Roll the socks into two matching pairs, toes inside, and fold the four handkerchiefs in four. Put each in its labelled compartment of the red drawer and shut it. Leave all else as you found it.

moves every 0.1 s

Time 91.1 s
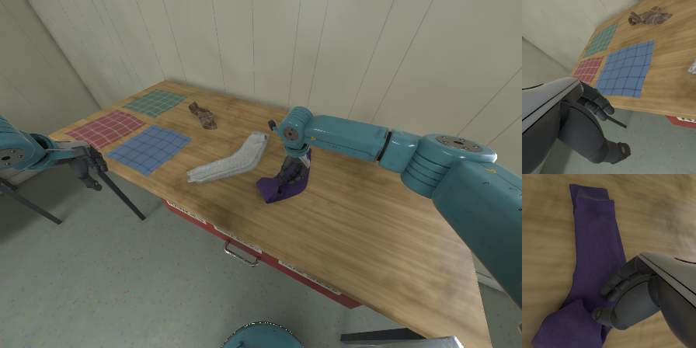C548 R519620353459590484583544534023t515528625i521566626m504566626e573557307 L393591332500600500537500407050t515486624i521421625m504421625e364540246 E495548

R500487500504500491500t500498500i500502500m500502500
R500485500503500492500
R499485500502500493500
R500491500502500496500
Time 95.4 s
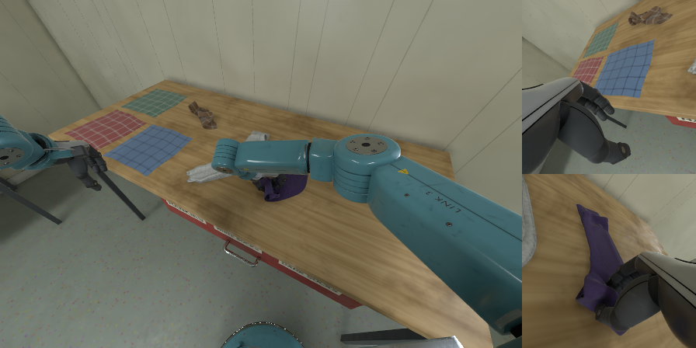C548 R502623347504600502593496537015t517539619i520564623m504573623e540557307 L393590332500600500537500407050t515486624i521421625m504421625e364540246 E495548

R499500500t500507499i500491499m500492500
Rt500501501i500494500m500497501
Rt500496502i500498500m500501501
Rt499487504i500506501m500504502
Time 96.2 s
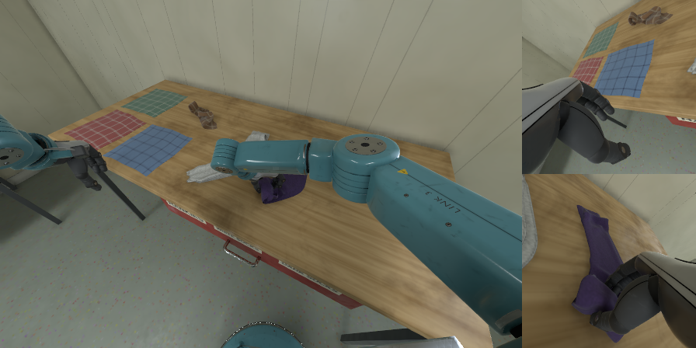C548 R502623347504600502593496537039t515520625i521574626m504574625e540557306 L393590332500600500537500407050t515486624i521421625m504421625e364540246 E495548

hold
Rt500503500i500497500m500498500
R499500500t500508499i500495499
Rt501514498i500492498m500496499
Rt501517496i500490497m500495498
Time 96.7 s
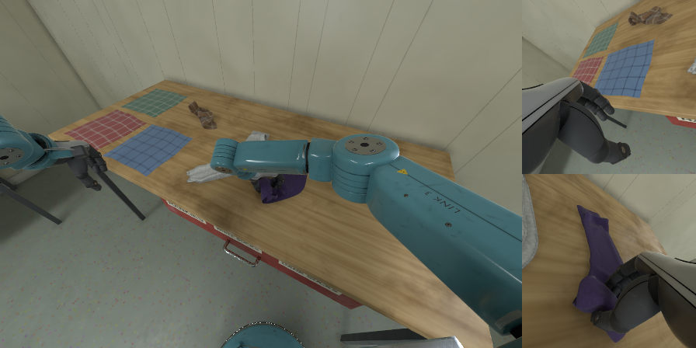C548 R502623347504600502593496537030t515526624i521569625m504572625e539557306 L393590332500600500537500407050t515486624i521421625m504421625e364540246 E495548

Rt501514496i500491498m500495498
R500500499t501512497i500492499m500495499
Rt501510498i500493499m500495500
R499500500t501514496i499489497m500494499
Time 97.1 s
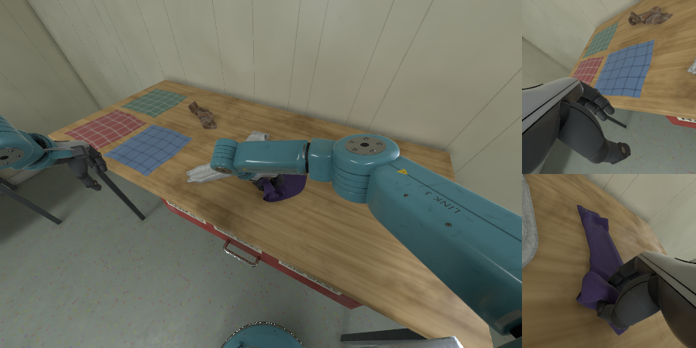C548 R502623347504600502593496537012t516538621i521563624m504566624e539557306 L393590332500600500537500407050t515486624i521421625m504421625e364540246 E495548

R499500500t502517493i499486495m500493498
Rt502515494i499486496m500493498
Rt502512496i500488497m500495499
Rt501509497i500490497m500497500
Rt501506498i500492498
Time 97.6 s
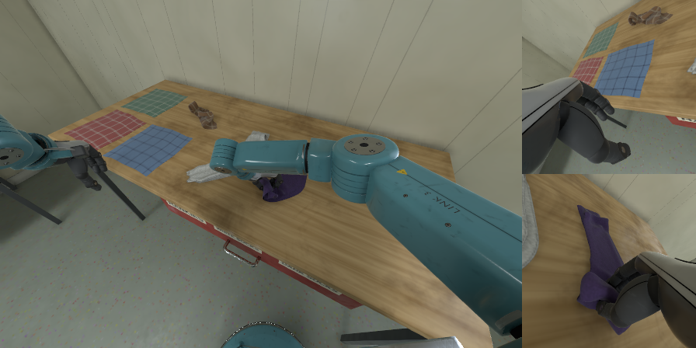C548 R502623347504600502593496537009t516538622i521562625m504562624e539557306 L393590332500600500537500407050t515486624i521421625m504421625e364540246 E495548

Rt500503500i500494499m500499501
Rt500501500i500496499
Rt500500501i500497499
Ri500498500
Rt500500501m501500500
hold
Rt500501500
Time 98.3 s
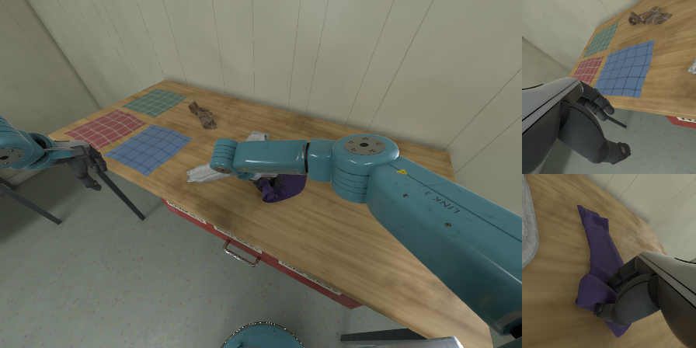C548 R502623347504600502593496537013t515534624i521561625m504562625e539557306 L393590332500600500537500407050t515486624i521421625m504421625e364540246 E495548

R501499500498500504500t500500499i500499500
R503498501496500508500t500500499m499498500
R505497502495500511500t500501500i500498500m499497500
R505497502495500513500t500505499i499496499m500499500
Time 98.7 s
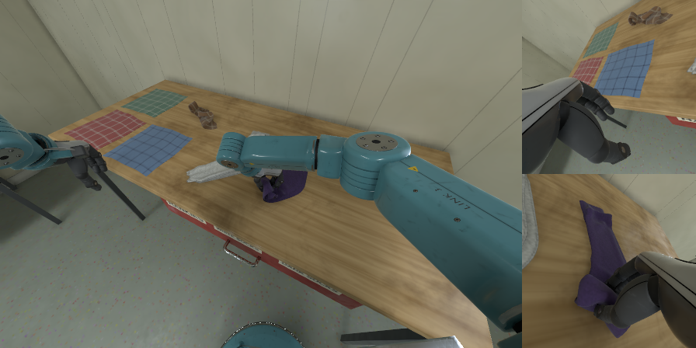C548 R502622347494600497593507537014t515532624i521561626m504561625e545557308 L393590332500600500537500407050t515486624i521421625m504421625e364540246 E495548

R505497502494500515500t501515496i499491497m500497499
R506497503494500516500t502524491i499485494m501494497
R506496503493500516500t502521492m500494497
R507496503493500516500t502518494i499488496
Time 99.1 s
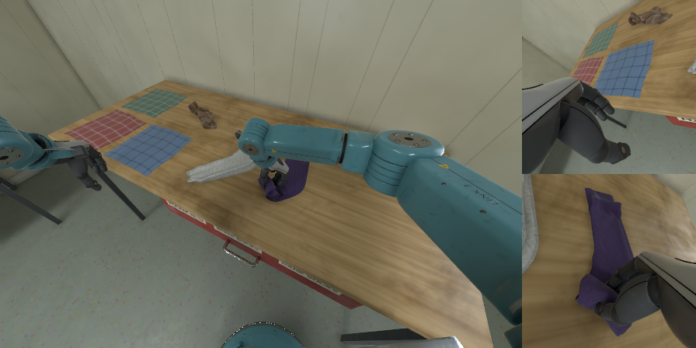C548 R504620348472595489588530535008t515536624i521559625m504559624e557557309 L393590332500600500537500407050t515486624i521421625m504421625e364540246 E495548

R507496503493500517500t502516494i499490496m500497499
R507496503493500518500t502515495i499490497
R508498503493500518500t501513495i500491497
R508500503493500518500t501512497i500492498m500498500
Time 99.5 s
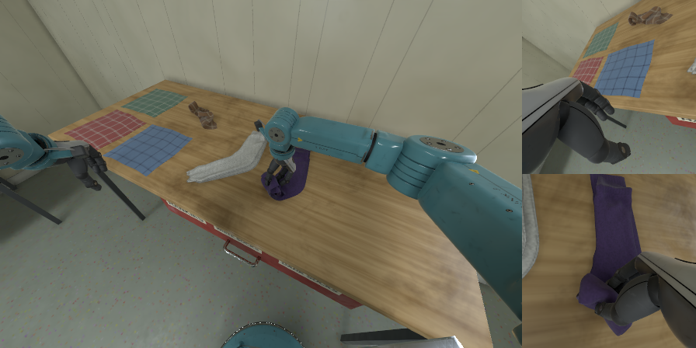C548 R506619349449583480577555531008t515536624i521559625m504559624e569559307 L393590332500600500537500407050t515486624i521421625m504421625e364540246 E495548

R507501503493500518500t501510497i500493498
R507502503493500517500t501509497i500494498
R507502503493500516500t501508498m500498500
R507502503494500516500t501506499i500496499m500499500
